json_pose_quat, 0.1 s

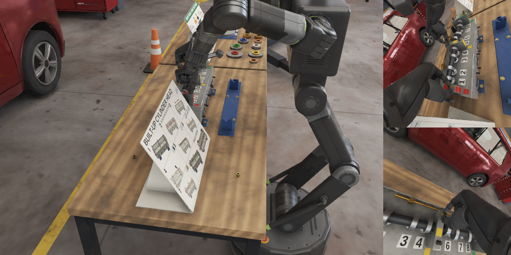R 516 -104 190, 1 1 -100, 98 -21 1, 2, tips 16 35 124, 16 57 125, 7 46 62, -10 43 56, -22 42 51. L 450 92 190, 0 0 -100, -58 81 0, 1, tips 15 -35 124, 16 -57 125, 7 -45 63, -10 -42 56, -22 -42 51. Base. Camera 200 1379 860, 16 -82 -55, -98 -18 -1
{"right": {"position": [0.516, -0.104, 0.190], "rotation": [0.000, -0.779, -0.627, -0.006], "gripper": 0.002, "thumb": [0.016, 0.035, 0.124], "index": [0.016, 0.057, 0.125], "middle": [0.007, 0.046, 0.062], "ring": [-0.010, 0.043, 0.056], "little": [-0.022, 0.042, 0.051]}, "left": {"position": [0.450, 0.092, 0.190], "rotation": [0.001, 0.305, -0.952, 0.001], "gripper": 0.001, "thumb": [0.015, -0.035, 0.124], "index": [0.016, -0.057, 0.125], "middle": [0.007, -0.045, 0.063], "ring": [-0.010, -0.042, 0.056], "little": [-0.022, -0.042, 0.051]}, "base": [0.000, 0.000, 0.000]}

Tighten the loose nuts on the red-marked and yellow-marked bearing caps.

{"right": {"position": [0.515, -0.103, 0.190], "rotation": [0.000, -0.818, -0.575, -0.002], "gripper": 0.000, "thumb": [0.019, 0.050, 0.119], "index": [0.019, 0.042, 0.119], "little": [-0.021, 0.042, 0.051]}, "left": {"position": [0.451, 0.091, 0.190], "rotation": [-0.002, 0.246, -0.969, -0.002], "gripper": 0.000, "thumb": [0.017, -0.051, 0.118], "index": [0.019, -0.041, 0.118], "middle": [0.007, -0.045, 0.062], "ring": [-0.011, -0.042, 0.057], "little": [-0.021, -0.041, 0.052]}}
